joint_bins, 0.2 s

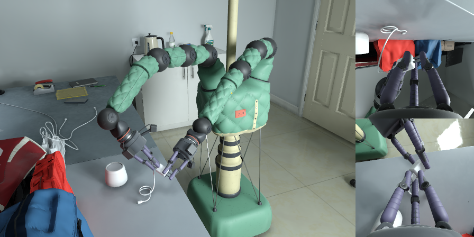R joints 53 63 -7 47 20 83 7, 495 -603 113, 21 58 -79, 86 27 43, 17. L joints -50 99 14 27 -13 -7 23, 528 -566 83, 45 -77 -44, 69 62 -38, 25. Torso joints 230. Camera 1387 -810 715, -86 29 -42, 34 94 -3

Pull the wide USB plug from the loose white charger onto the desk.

131 128 127 126 128 132 126 1 128 129 127 128 127 128 129 0 128
